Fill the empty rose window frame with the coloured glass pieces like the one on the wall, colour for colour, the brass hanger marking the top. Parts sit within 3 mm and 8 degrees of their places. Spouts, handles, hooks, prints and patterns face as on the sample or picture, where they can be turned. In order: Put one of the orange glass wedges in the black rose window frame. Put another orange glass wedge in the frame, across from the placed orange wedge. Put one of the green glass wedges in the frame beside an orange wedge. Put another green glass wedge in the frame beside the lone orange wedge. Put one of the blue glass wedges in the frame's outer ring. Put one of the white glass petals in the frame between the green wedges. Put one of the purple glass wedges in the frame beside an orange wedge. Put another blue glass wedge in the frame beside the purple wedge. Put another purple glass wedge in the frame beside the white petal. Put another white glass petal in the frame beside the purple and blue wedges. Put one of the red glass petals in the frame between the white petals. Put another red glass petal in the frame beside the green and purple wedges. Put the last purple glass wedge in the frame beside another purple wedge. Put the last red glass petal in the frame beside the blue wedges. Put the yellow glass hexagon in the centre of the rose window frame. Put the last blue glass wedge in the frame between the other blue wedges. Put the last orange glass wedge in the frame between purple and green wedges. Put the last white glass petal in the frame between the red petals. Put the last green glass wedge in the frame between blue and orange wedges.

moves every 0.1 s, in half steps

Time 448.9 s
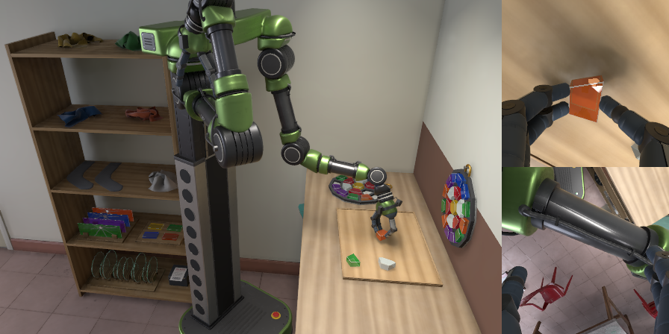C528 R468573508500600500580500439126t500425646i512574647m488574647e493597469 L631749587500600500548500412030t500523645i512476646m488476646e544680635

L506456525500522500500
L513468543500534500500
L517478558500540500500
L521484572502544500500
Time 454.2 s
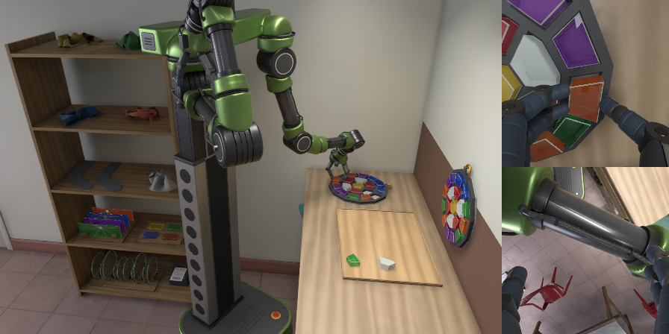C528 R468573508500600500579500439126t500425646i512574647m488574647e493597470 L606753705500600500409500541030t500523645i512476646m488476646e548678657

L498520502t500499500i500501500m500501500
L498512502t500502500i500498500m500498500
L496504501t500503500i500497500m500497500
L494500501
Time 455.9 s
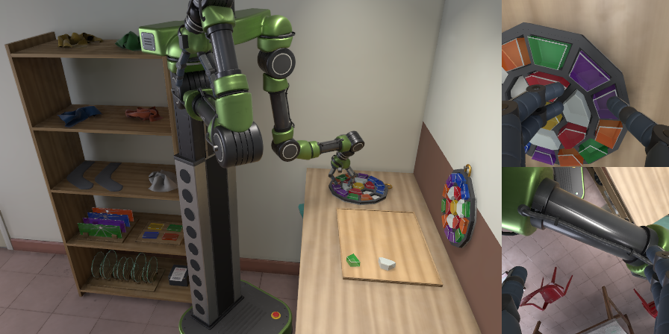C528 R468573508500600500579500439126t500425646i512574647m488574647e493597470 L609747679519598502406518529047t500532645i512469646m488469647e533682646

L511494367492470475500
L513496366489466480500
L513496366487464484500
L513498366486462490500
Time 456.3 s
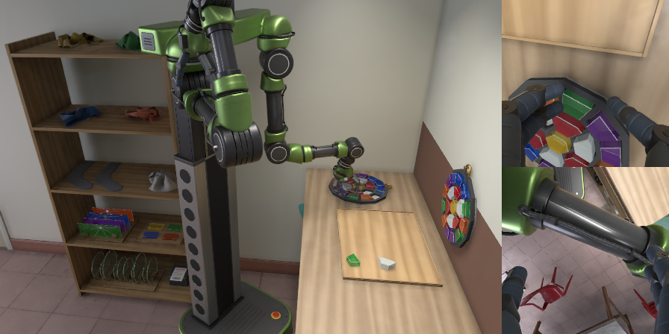C528 R467573508500600500580500439126t500425646i512574647m488574647e493597470 L611746655532595502406532509047t500532645i512469646m488469647e525682643

L513498366483460497500
L515500366482458501500
L517500366483458507500
L517500366483458511500
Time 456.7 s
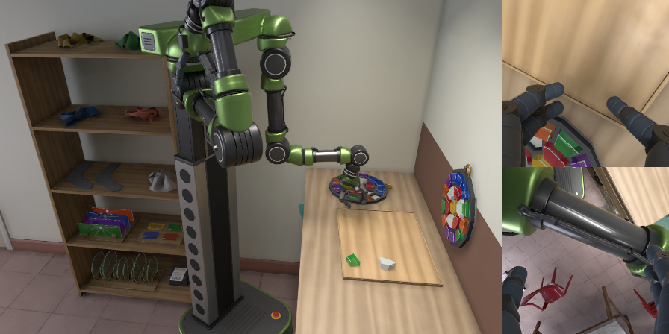C528 R467573508500600500580500439126t500425646i512574647m488574647e493597470 L614745631532595503407532483047t500532645i512469646m488469647e527682643

L518500368484456513500
L517502366484456515500
L517502366486456516500
L517500366486458516500
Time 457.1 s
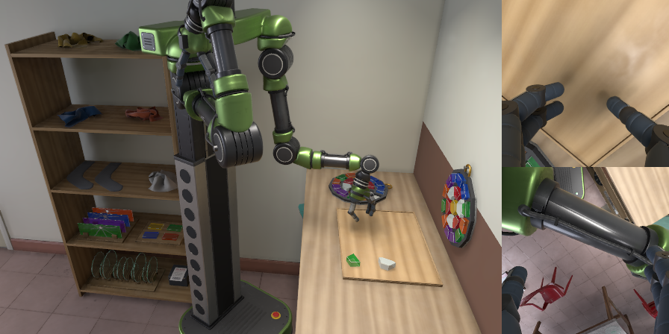C528 R468573508500600500580500439126t500425646i512574647m488574647e493597470 L617746607523597502413522456047t500532645i512469646m488469647e537681639

L517500366489458518500
L517502366491458518500
L517502366491460518500
L517502366492462515500
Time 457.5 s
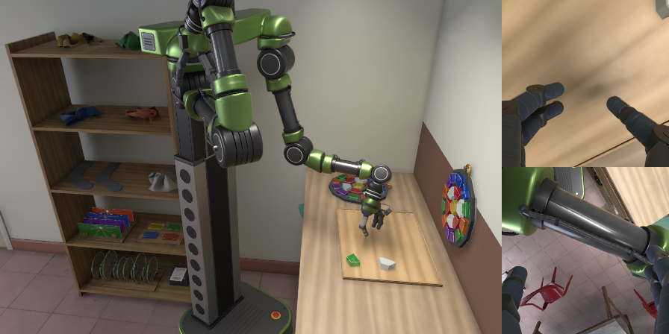C528 R468573508500600500580500439126t500425646i512574647m488574647e493597469 L619747583512599502425510434047t500532645i512469646m488469647e549678631

L517502366492464515500
L517504366494466513500
L518504370496470511500
L515504390497476509500
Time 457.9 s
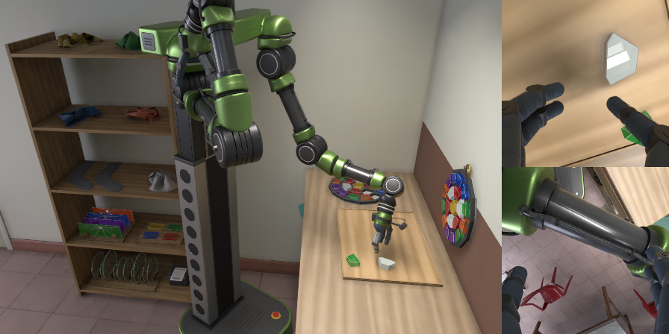C528 R468573508500600500580500439126t500425646i512574647m488574647e493597469 L622748559503600501440503420047t500532645i512469646m488469647e561671619

L513502417497482507500
L507502452
hold
hold
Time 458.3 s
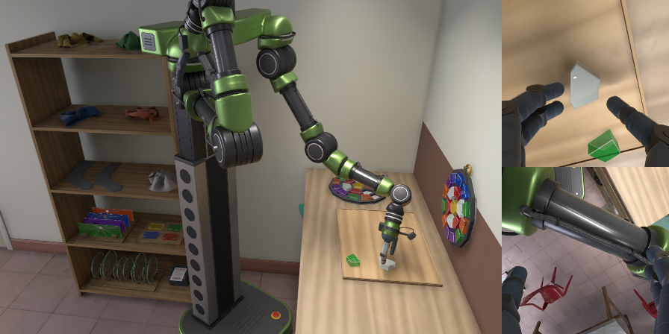C528 R468573508500600500580500439126t500425646i512574647m488574647e493597469 L623748547500600500446500416047t500532645i512469646m488469647e567665612

hold
hold
hold
hold
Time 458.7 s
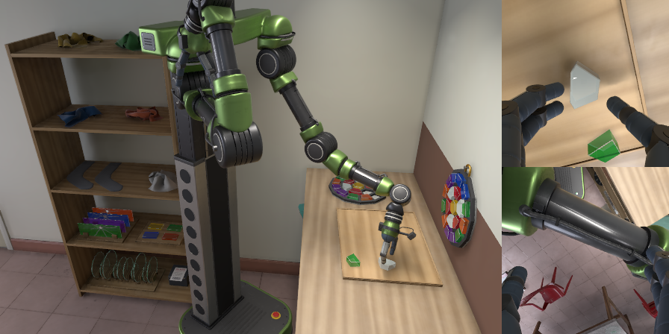C528 R467573508500600500579500439126t500425646i512574647m488574647e493597469 L623748548500600500446500416047t500532645i512469646m488469647e567665612

L500498502
L501498504
L501498504
hold
hold
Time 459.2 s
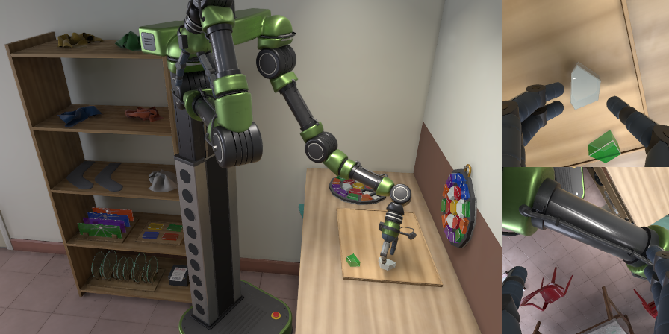C528 R467573508500600500579500439126t500425646i512574647m488574647e493597469 L624748548500600500446500416047t500532645i512469646m488469647e567665612

L502514502500498500500
L504528501500496500500
L502534502500496500500
L500528502t500496500i500504500m500504500
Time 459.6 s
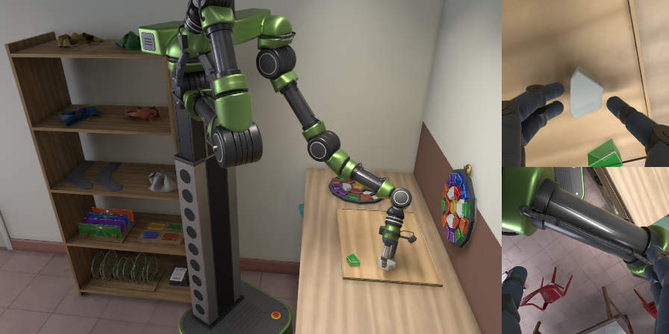C528 R467573508500600500579500439126t500425646i512574647m488574647e493597469 L625753548500600500448500415047t500532645i512469647m488469647e569663610

L498518502t500495500i500505500m500505500
L498508502t500495500i500505500m500505500
L498502502t500495500i500505500m500505500
L498500502t500495500i500505500m500505500
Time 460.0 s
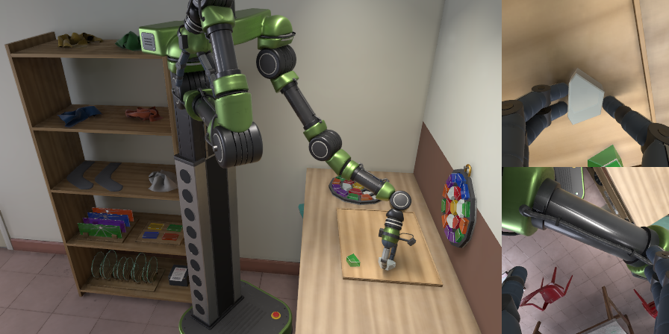C528 R467573508500600500580500439126t500425646i512574647m488574647e493597469 L624755548500600500448500415035t500527645i512474647m488474647e570662609

Lt500498500i500505500m500505500
Lt500498499i500502499m500502499
Lt500494498i500504499m500504499
Lt500489497i500506498m500506498
hold
Li500507498m500508498
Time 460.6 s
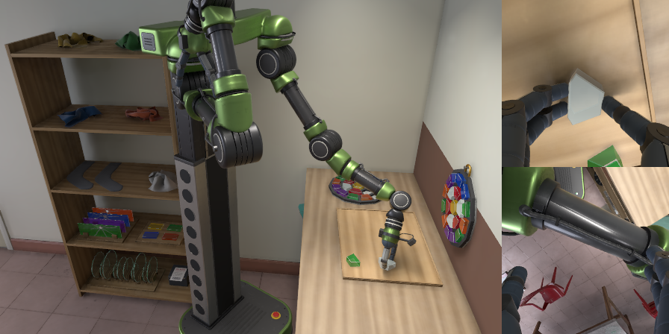C528 R467573508500600500579500439126t500425646i512574647m488574647e493597469 L625755547500600500448500415033t500525645i512475646m488475647e571662609

L497496505
hold
hold
hold
L500486500
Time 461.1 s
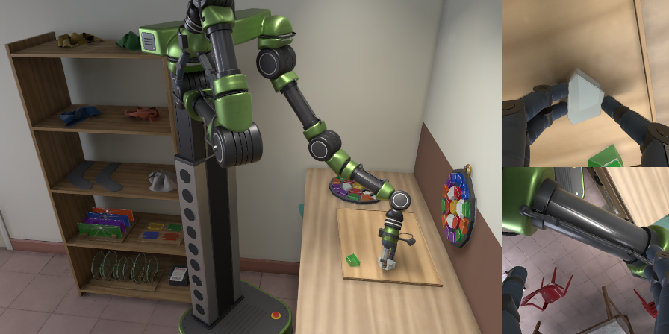C528 R467573508500600500579500439126t500425646i512574647m488574647e493597469 L624755548500600500448500415033t500525645i512475646m488475647e570663610

L500474500
L498458502
L499448506500502500500
L503448520502516498500
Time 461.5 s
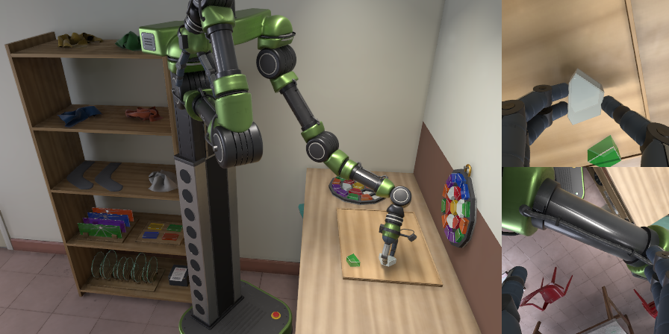C528 R468573508500600500580500439126t500425646i512574647m488574647e493597469 L624749548500600500448500415033t500525645i512475646m488475647e567665612

L512456537503530493500
L520470560505542491500
L526478577505546491500
L533484594505546491500
